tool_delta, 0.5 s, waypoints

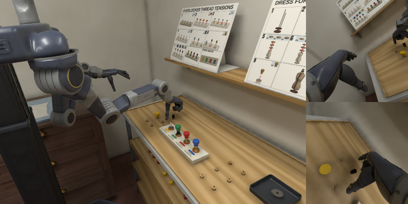R 72 544 1028, 0 100 0, 67 0 74, 71, tips 15 -12 123, 15 106 124, 7 43 74, -10 40 66, -21 39 60. L -231 388 1188, 45 87 21, -78 50 -37, 96, tips 15 12 123, 21 -106 124, 4 -106 125, -13 -107 122, -28 -104 102. Base. Camera 589, -3 41 91, 100 8 0

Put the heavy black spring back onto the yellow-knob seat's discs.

R500501507500500500464t500527501i500476502m500500500r500500500l500500500 L500500500500500500500
